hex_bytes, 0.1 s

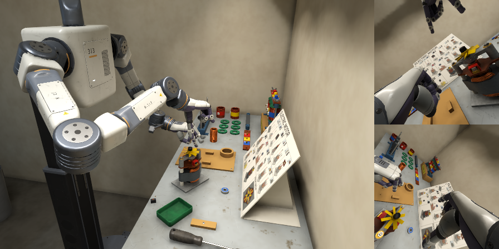R 52 376 851, 32 95 0, 69 -23 69, 72, tips 15 -12 123, 15 105 124, 6 44 74, -10 40 66, -21 39 60. L 32 534 1020, 56 79 -24, -73 61 32, 0, tips 21 -44 81, 17 -48 125, 6 -44 75, -10 -40 66, -22 -39 59. Base. Camera 644, 0 39 92, 100 1 0

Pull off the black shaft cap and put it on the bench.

8767688498A28AA85E403800800800800800800800800800800800800800800800800800800800800800FFF800800800800800800800800800800800800800800800800800800
